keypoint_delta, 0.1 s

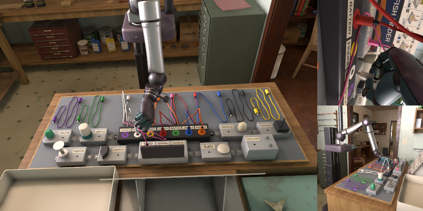R -146 729 647, -76 54 -37, 41 -4 -91, 2, tips 18 35 106, 18 60 108, 6 44 63, -10 42 56, -22 41 51. Base. Camera 1708, -4 68 73, 100 6 0

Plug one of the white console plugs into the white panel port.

R499500500502500495498500504t501512494i502488493m500500500r500500500l500500500 B500500500
